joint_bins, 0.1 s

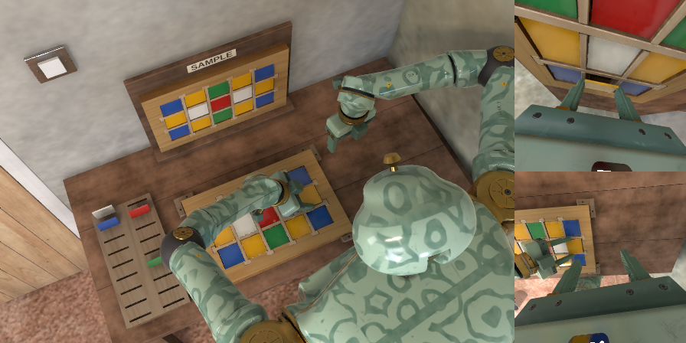R joints 91 51 -100 118 -126 96 38, 395 -216 225, 0 1 -100, 0 -100 -1, 72. L joints 70 10 -113 78 108 -32 144, 379 -92 49, -10 -60 -79, 99 -17 0, 55. Torso joints 438. Base. Camera -21 288 1384, 36 -21 -91, -55 -84 -2

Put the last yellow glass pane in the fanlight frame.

128 128 128 128 128 128 128 167 127 127 128 127 128 128 127 104 128 128 128 128
